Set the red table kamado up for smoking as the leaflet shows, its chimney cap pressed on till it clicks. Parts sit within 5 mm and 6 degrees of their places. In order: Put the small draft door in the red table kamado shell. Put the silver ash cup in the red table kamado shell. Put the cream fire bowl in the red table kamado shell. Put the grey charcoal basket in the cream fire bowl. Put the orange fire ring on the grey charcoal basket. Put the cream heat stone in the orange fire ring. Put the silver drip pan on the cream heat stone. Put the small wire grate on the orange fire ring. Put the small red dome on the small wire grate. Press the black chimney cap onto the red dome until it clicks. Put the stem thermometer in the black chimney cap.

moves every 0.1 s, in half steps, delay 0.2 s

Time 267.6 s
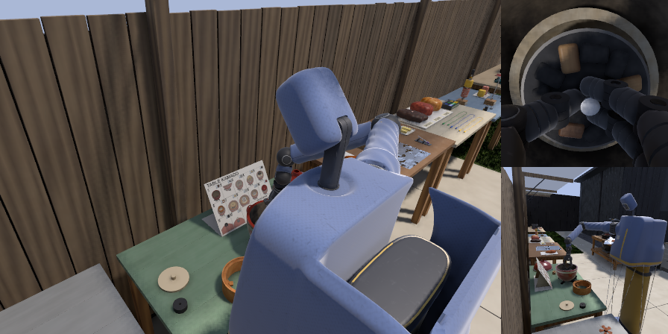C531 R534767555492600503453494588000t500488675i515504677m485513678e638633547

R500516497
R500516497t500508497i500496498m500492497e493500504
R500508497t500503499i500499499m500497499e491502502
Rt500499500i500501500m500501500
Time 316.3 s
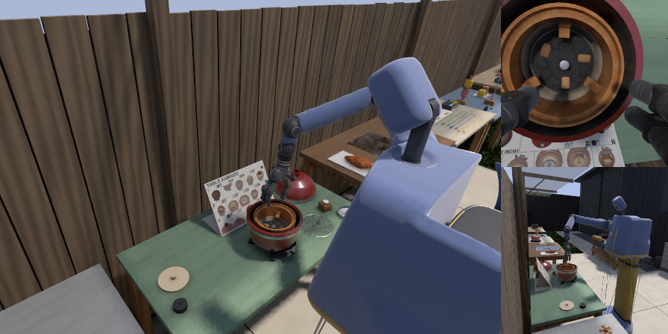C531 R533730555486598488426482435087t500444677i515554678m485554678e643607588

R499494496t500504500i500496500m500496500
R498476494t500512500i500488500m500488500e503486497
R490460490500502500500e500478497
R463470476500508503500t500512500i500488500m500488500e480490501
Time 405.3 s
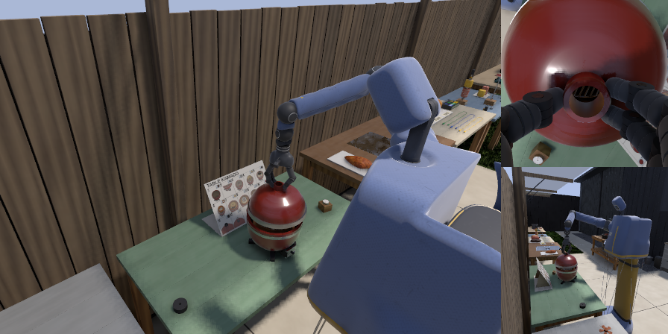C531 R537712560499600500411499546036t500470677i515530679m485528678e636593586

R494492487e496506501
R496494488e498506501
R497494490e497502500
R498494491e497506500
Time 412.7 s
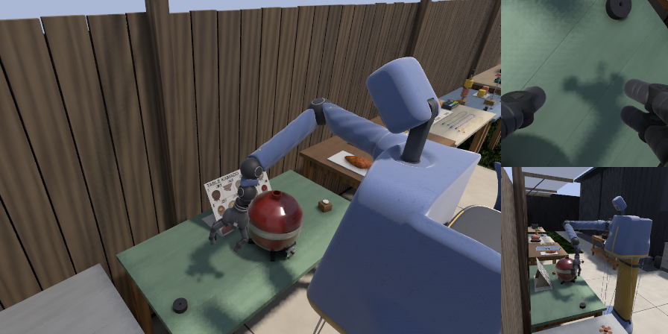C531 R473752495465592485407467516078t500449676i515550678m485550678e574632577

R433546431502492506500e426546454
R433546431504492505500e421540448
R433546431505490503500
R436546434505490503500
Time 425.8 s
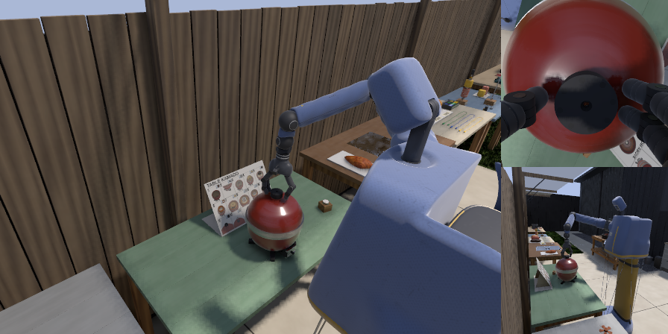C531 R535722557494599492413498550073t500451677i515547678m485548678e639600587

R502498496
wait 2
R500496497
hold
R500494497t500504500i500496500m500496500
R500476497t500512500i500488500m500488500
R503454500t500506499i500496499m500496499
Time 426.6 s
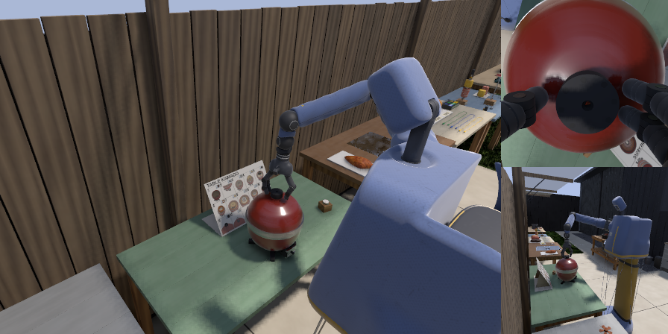C531 R535722557494599492413498550073t500452677i515547678m485547678e639599587

R519436510506504501500t500502500i500498500m500498500
R539436522508508501500t500501500i500499500m500499500e558472489
R559470537511512504500t500510499i500492499m500492499e578490488
R572516550514514504500t500503500i500497500m500497500
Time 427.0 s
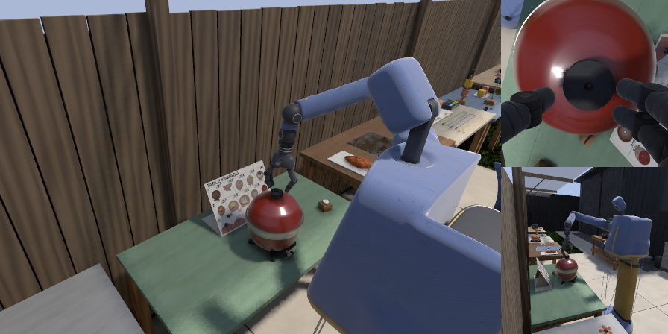C531 R538712559493600495414496551061t500458676i515542678m485542678e643596586

R577544556514514504500t500502500i500498500m500498500
R574552556514514504500t500509498i500493499m500492499
R574554553514516504500t500500501i500498500m500498500e584544486
R575554550514516504500e586542482
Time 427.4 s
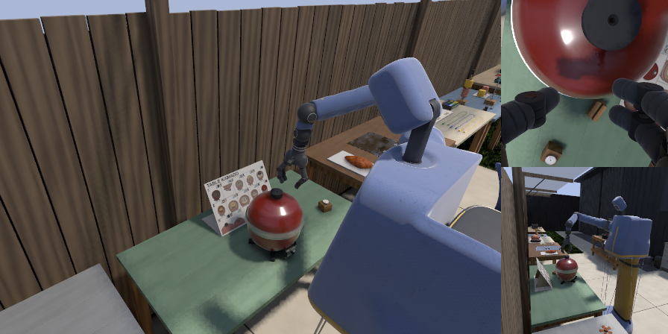C531 R555718573489599506421487560049t500464676i515536678m485536678e666601584

R575552550515514506500t500495501i500502501e589544476
R575554550516514507500
R576554552515514509500
R574554553514514507500
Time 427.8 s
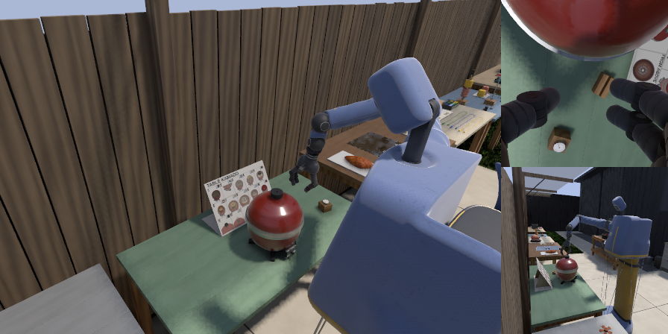C531 R572730585486597518429477567049t500463677i515535678m485535678e685610579

R574554553514514507500e582540461
R573554551515514509500
R573552551516514510500
R574552553513514510500
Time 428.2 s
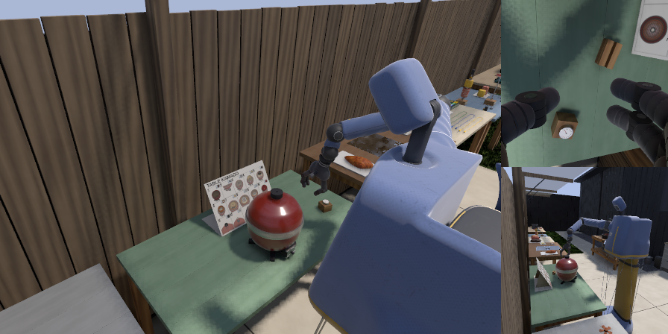C531 R586741596483595527437469571049t500463677i515535678m485535678e699617573

R574552553508514509500
R573552554504514507500e555520463
R573552554499514506500
R571552555499512506500
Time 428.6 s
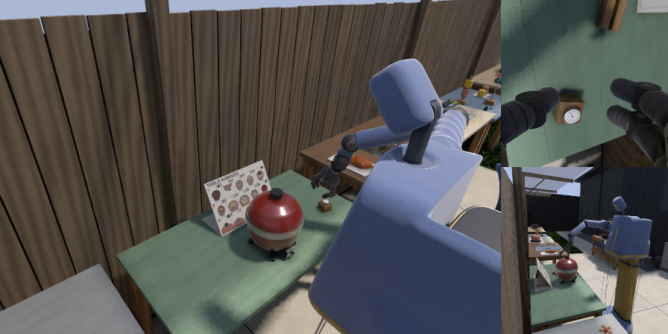C531 R603754609480592535447460575049t500463677i515535678m485535678e715626563

R569550552499512506500
R564542546499510506500
R549532535498508504500
R533522522500506503500
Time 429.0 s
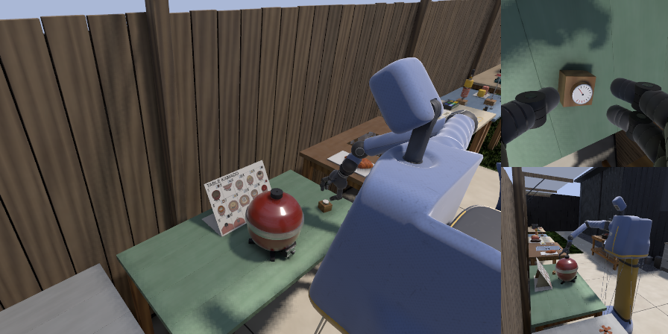C531 R620767622480591536457459581049t500463677i515535678m485535678e724629556

R514508511
hold
hold
hold
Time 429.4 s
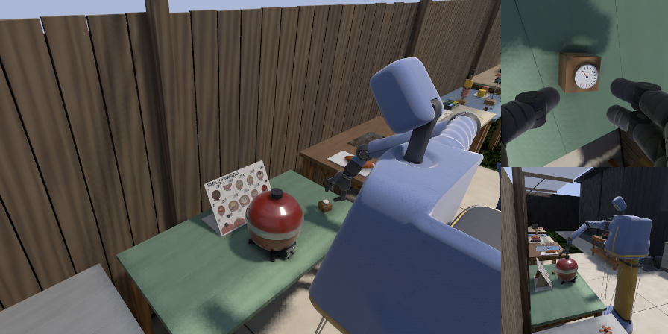C531 R624770626480591536460459582049t500463677i515535678m485535678e725630555

R497504503495502497500
R494512508486502493500t500504499i500497499m500497499
R487520516480502488500t500502500i500498500m500498500e438504548
R485526520476502486500t500505499i500496499m500497499
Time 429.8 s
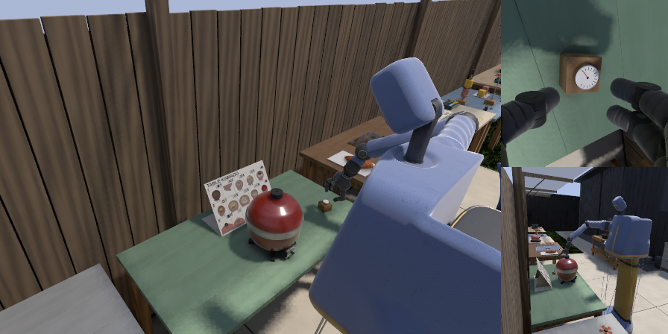C531 R624772627482593532459464584048t500464676i515535678m485535678e720629559

R485532520472502484500t500500501i500499501m500500501
R485530523470502483500t500504500i500497500m500498500
R487530519475502485500t500499501i500501501m500500501
R489530512481502490500t500501500i500498500m500498500
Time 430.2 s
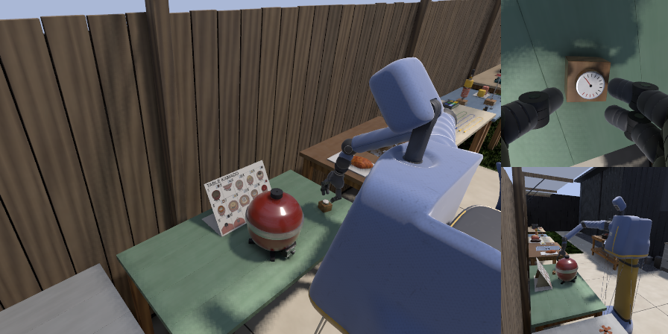C531 R621780631493599512458486590043t500467676i515532678m485533678e702631572

R495528504489502493500t500502500i500497500m500498500
R500526500t500501500i500498500
R502516499m500499500
R499510496
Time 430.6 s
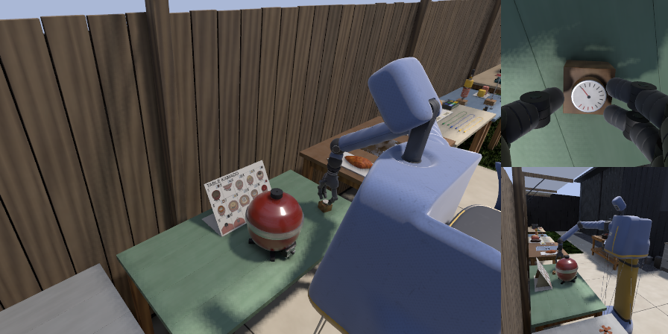C531 R620787633499600502458497591039t500468677i515530678m485531678e690634577

hold
hold
hold
Rt500505500i500495500m500495500
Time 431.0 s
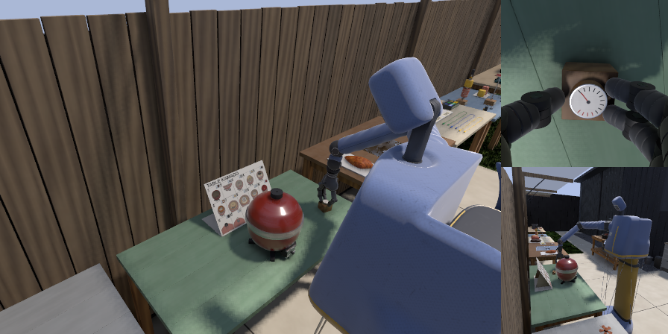C531 R619788633499600503458497591039t500468677i515530678m485531678e689634578

hold
Rt500505500i500495500
Rt500501500i500495500m500501500
Rt500502499i500498499m500498499
Rt500508497i500495498m500494498
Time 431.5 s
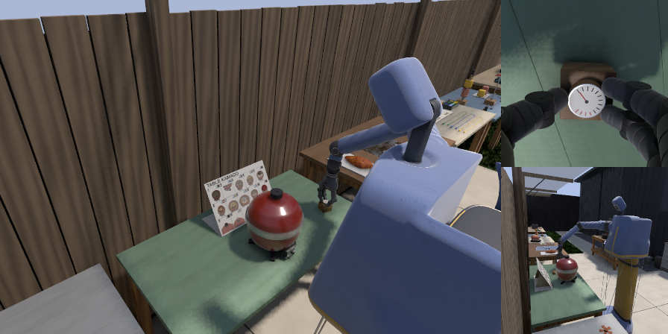C531 R619788633499600503458497591032t500472677i515526678m485528678e689634578

Rt500511497i500493498m500492498
Ri500493498
hold
R500496497t500508497m500492498
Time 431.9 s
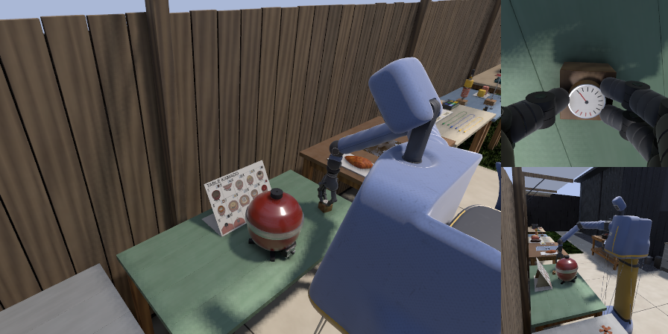C531 R619788633499600503458497591029t500474676i515525678m485527678e689634578

hold
hold
R500490497
R500486497
R500484497
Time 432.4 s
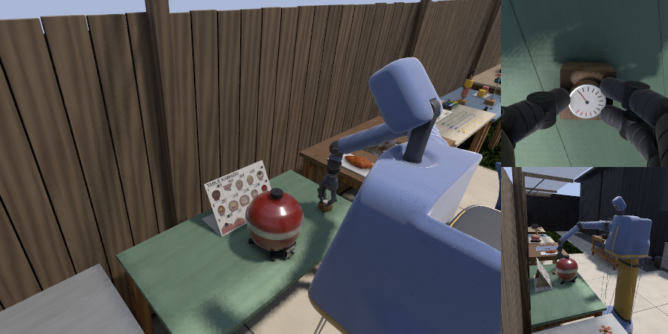C531 R619788633499600503458497591029t500474676i515525678m485527678e690634577

R500482497
R500470497
R497452497e506480498
R496430495
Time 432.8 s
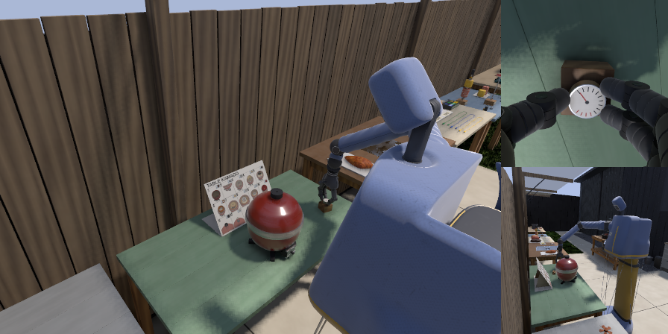C531 R620785633499600503458497591029t500474676i515525678m485527678e692633577

R494412492t500509497i500493498
R487402485500496500500
R475398476499494498500t500510497i500492498m500491498
R465402467499494498500t500512496i500491497m500490497
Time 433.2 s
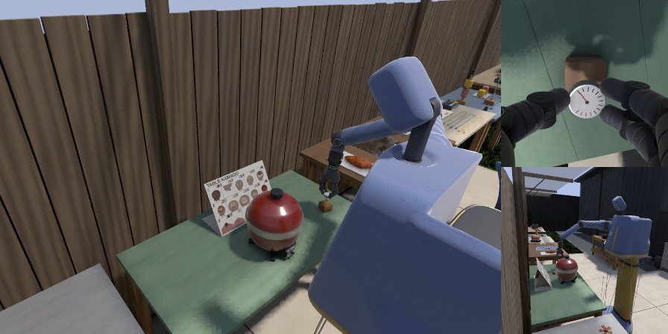C531 R618769632498600503458496591029t500474676i515525678m485527678e698627574

R453406458499492498500i500490497m500489497e500472500
R447416451499492498500e491472505
R439424444497494500500e484478508
R434436438497494500500e475480513
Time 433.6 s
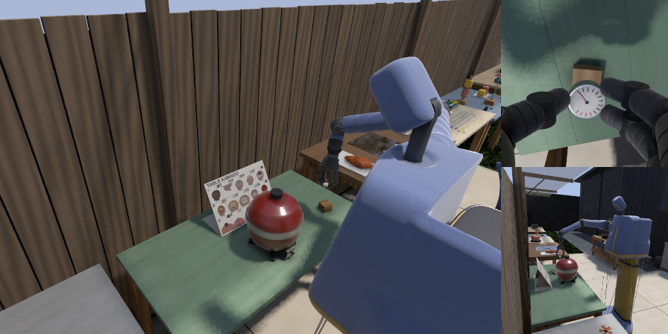C531 R610749625498600504453496588029t500474676i515524678m485527678e700621573

R430440436499494498500
R428444435499494498500
R430446433497494500500
R428444435498494501500e457478517
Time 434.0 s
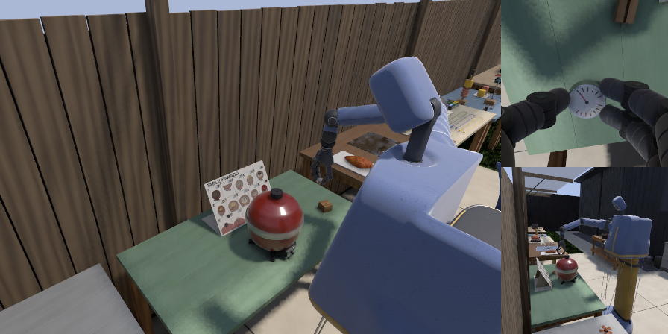C531 R598737614498600503450496586029t500474676i515524678m485527678e696618575

R428444435500494500500e453472518
R430444433499492498500e451474519
R430444433497492500500e446476519
R430444436497494500500e444470517
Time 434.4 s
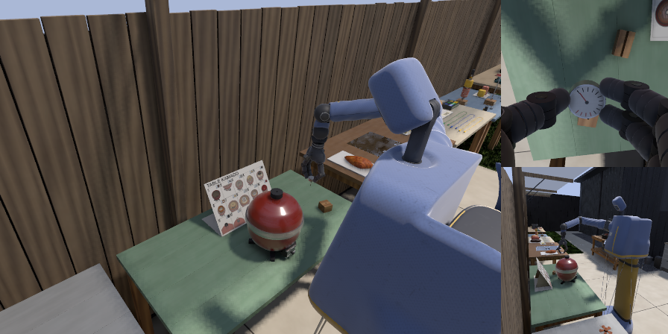C531 R581724598498600504445496584029t500474676i515524678m485527678e684611579

R430444436500494500500e442456514
R428444435500494500500e432426509
R430442433498494501500t500508498i500494498m500493498e430418503
R430442433497494500500t500510497i500493498m500492498e433436503
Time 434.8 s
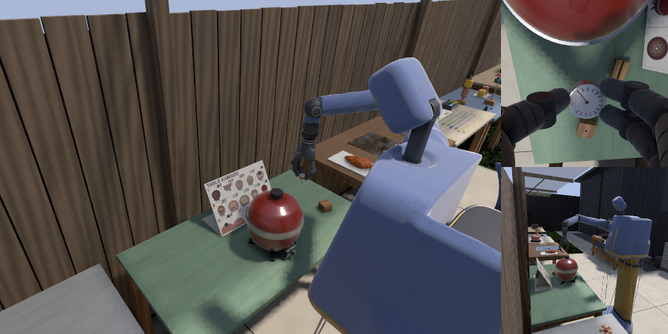C531 R567714586498600503441496581029t500474676i515524678m485527678e673605582

R430444433497494500500t500511497i500492498m500491498e426432498
R431446435500494500500t500513496i500491497m500490497e428434494
R431446435500494500500e431450494
R431462435498494501500t500510497i500492498m500491498e428470497
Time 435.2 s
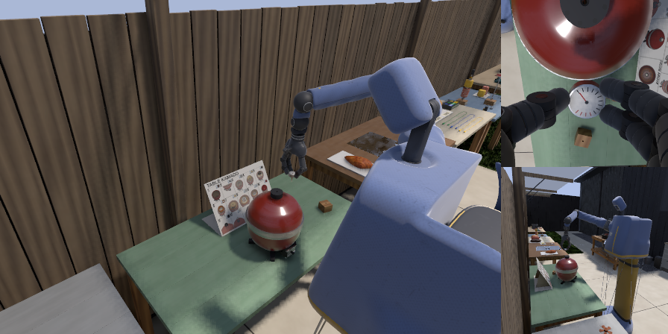C531 R550700570498600503437497578029t500474676i515524678m485527678e652583582

R435480439498494501500t500509497i500494498m500492498e430482500
R459510459t500508497
R483530483
R499526496
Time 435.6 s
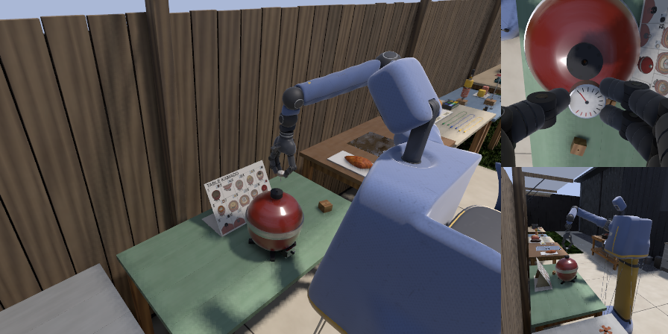C531 R537694558498600503434497575029t500474676i515524678m485527678e639577581

Rt500508498
hold
hold
Rm500493498
